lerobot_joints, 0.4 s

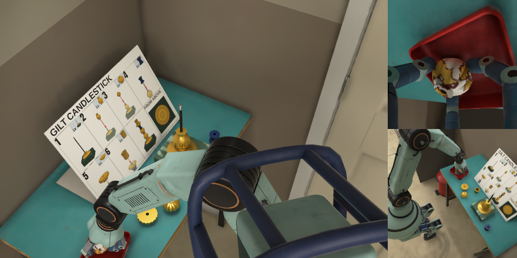R joints -7 13 115 4 24 -133, 477 71 33, 29 9 -95, -69 71 -14, 45, tips 0 -32 146, 25 14 146, -28 16 146. Torso joints 139. Base. Camera 1 430 1144, 30 -57 -76, -89 -47 0
{"j1.pos": -6.8, "j2.pos": 12.9, "j3.pos": 114.7, "j4.pos": 4.4, "j5.pos": 23.8, "j6.pos": -132.8, "grip.pos": 32, "thumb_x.pos": 0.0, "thumb_y.pos": -31.6, "thumb_z.pos": 146.3, "index_x.pos": 24.5, "index_y.pos": 13.9, "index_z.pos": 145.8, "middle_x.pos": -27.6, "middle_y.pos": 16.3, "middle_z.pos": 146.3, "t1.pos": 138.6, "forward.pos": 0.0, "left.pos": 0.0, "turn_left.pos": 0.0}

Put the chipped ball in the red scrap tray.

{"j1.pos": -6.8, "j2.pos": 12.8, "j3.pos": 114.8, "j4.pos": 4.3, "j5.pos": 23.6, "j6.pos": -132.8, "grip.pos": 39, "thumb_x.pos": 0.0, "thumb_y.pos": -35.6, "thumb_z.pos": 146.4, "index_x.pos": 27.5, "index_y.pos": 16.2, "index_z.pos": 146.0, "middle_x.pos": -31.6, "middle_y.pos": 18.1, "middle_z.pos": 146.4, "t1.pos": 138.6, "forward.pos": 0.0, "left.pos": 0.0, "turn_left.pos": 0.0}
